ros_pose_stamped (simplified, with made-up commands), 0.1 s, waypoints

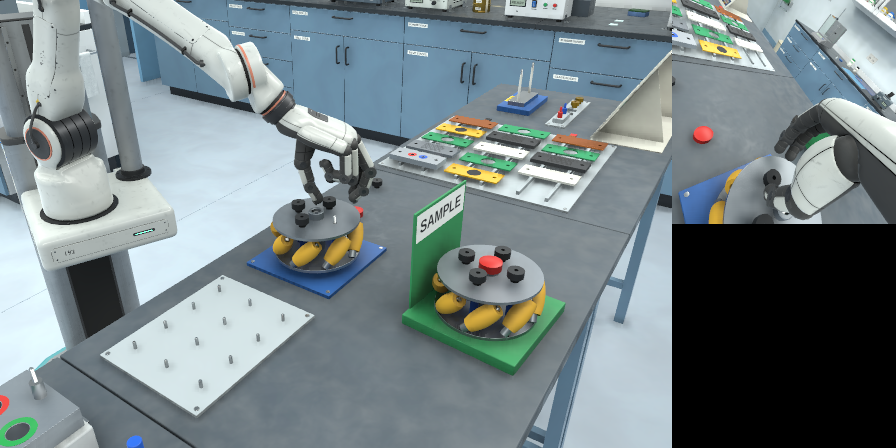R 530 411 123, 5 8 -100, 49 87 9, 49, tips 22 31 177, 34 101 178, 9 101 178, -14 58 93, -31 55 84. Camera 1399 -117 616, -75 45 -48, 53 85 -2
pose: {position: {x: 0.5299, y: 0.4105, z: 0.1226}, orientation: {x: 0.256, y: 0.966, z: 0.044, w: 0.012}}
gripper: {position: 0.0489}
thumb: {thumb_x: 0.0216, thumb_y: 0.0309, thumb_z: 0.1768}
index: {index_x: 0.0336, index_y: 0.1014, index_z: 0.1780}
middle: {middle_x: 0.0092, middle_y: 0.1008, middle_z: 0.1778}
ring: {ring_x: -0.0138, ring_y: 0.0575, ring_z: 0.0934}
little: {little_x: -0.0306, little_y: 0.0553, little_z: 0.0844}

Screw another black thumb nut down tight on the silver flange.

pose: {position: {x: 0.5267, y: 0.4066, z: 0.1217}, orientation: {x: 0.191, y: 0.981, z: 0.021, w: 0.008}}
gripper: {position: 0.0435}
thumb: {thumb_x: 0.0220, thumb_y: 0.0354, thumb_z: 0.1761}
index: {index_x: 0.0337, index_y: 0.0997, index_z: 0.1780}
middle: {middle_x: 0.0093, middle_y: 0.0994, middle_z: 0.1778}
ring: {ring_x: -0.0139, ring_y: 0.0578, ring_z: 0.0926}
little: {little_x: -0.0303, little_y: 0.0553, little_z: 0.0843}
